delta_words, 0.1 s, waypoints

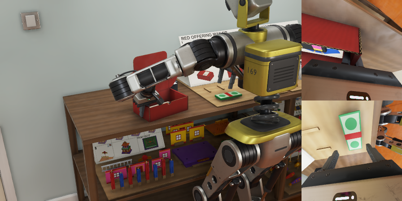R 357 631 1700, -21 97 -9, 41 0 -91, 85. L -65 695 1509, -19 94 29, -83 0 -55, 9. Base. Camera 718, -2 38 92, 100 4 0

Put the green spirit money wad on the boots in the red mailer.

R right 47 down 12 away 6 tipnear 1 cw 2 tipleft 1 L away 1 tipaway 0 close 9 B500500500
